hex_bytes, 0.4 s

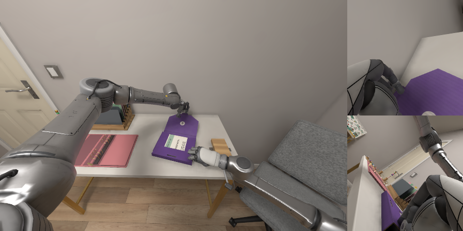R 83 524 360, -54 69 48, -75 -66 10, 0, tips 23 48 87, 19 51 134, 7 47 80, -10 43 71. L 66 469 667, 0 100 -1, -66 -1 -75, 35, tips 14 -16 125, 16 -85 126, 7 -47 81, -11 -43 71. Base. Camera 557, 0 58 82, 100 0 0

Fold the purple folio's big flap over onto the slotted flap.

800800800800800800FFF8008008008008008008008008008008008006F35DD8457C1803509AB8800800800800800800800800800800800800800800800
